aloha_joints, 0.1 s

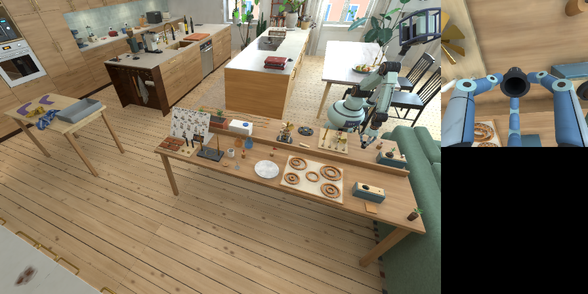R joints 11 27 117 4 29 -44, 409 -85 123, 0 1 -100, 87 49 0, 48, tips 0 -31 146, 29 16 146, -29 16 147. Torso joints 284. Base. Camera 1652 -1252 1236, -75 -3 -66, 1 100 -5
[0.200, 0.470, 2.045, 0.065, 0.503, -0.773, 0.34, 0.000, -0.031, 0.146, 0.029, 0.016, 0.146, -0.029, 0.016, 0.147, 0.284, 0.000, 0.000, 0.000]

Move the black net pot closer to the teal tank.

[0.239, 0.520, 1.877, 0.053, 0.615, -0.804, 0.24, 0.000, -0.023, 0.144, 0.018, 0.010, 0.143, -0.017, 0.010, 0.143, 0.284, 0.000, 0.000, 0.000]
